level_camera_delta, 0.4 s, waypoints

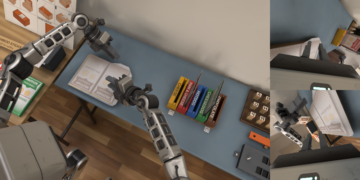R -101 792 392, -68 43 60, 16 88 -45, 25. L -93 833 539, 60 74 -31, 66 -67 -34, 26. Base. Camera 906, 0 91 41, 100 0 0

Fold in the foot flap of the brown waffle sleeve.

R478544505494465461500 L501505501 B500500500
